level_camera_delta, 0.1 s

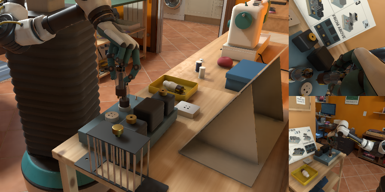R -55 285 650, -10 94 -32, 93 -3 -37, 24, tips 15 26 124, 25 65 126, 5 66 125, -10 43 56, -22 42 51. Base. Camera 1239, 1 47 88, 100 -2 0

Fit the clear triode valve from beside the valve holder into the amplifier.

R474526495500516502485t503534486i497482493m500483492r500500500l501499500 B500500500
